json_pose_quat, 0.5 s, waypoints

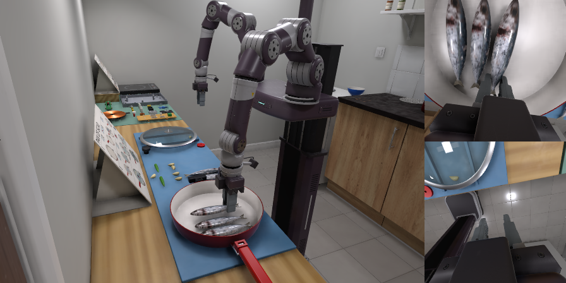R 218 -462 171, 0 1 -100, -1 -100 -1, 35. L 399 326 45, 0 0 -100, -1 -100 0, 20. Base. Camera 730 982 577, -35 -85 -39, -93 37 2
{"right": {"position": [0.218, -0.462, 0.171], "rotation": [0.003, -1.000, 0.004, 0.002], "gripper": 0.035}, "left": {"position": [0.399, 0.326, 0.045], "rotation": [0.001, 1.000, -0.003, 0.001], "gripper": 0.020}, "base": [0.000, 0.000, 0.000]}

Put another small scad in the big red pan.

{"left": {"position": [0.398, 0.325, 0.036], "rotation": [0.000, 1.000, 0.004, 0.000], "gripper": 0.011}}
